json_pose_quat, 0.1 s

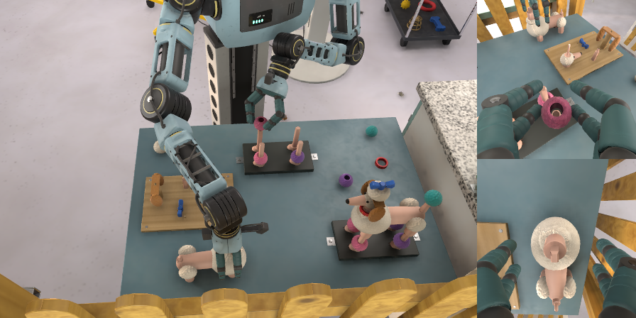R 592 -360 94, 0 0 -100, 94 -34 0, 99, tips 19 -58 131, 19 58 131, -19 58 131, -19 -58 131. L 313 -131 159, 48 -62 -63, -79 -61 0, 33, tips 19 24 131, 19 -25 131, -19 -26 131, -19 26 131. Base. Camera 916 -486 981, -51 25 -82, 43 90 0
{"right": {"position": [0.592, -0.360, 0.094], "rotation": [0.000, 0.817, 0.576, 0.002], "gripper": 0.099, "thumb": [0.019, -0.058, 0.131], "index": [0.019, 0.058, 0.131], "middle": [-0.019, 0.058, 0.131], "ring": [-0.019, -0.058, 0.131]}, "left": {"position": [0.313, -0.131, 0.159], "rotation": [0.191, 0.810, -0.397, 0.387], "gripper": 0.033, "thumb": [0.019, 0.024, 0.131], "index": [0.019, -0.025, 0.131], "middle": [-0.019, -0.026, 0.131], "ring": [-0.019, 0.026, 0.131]}, "base": [0.000, 0.000, 0.000]}

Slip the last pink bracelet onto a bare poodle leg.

{"right": {"gripper": 0.100}, "left": {"position": [0.313, -0.131, 0.147], "rotation": [0.190, 0.809, -0.398, 0.389], "thumb": [0.019, 0.025, 0.131], "index": [0.019, -0.024, 0.131], "middle": [-0.019, -0.015, 0.129], "ring": [-0.019, 0.015, 0.129]}}
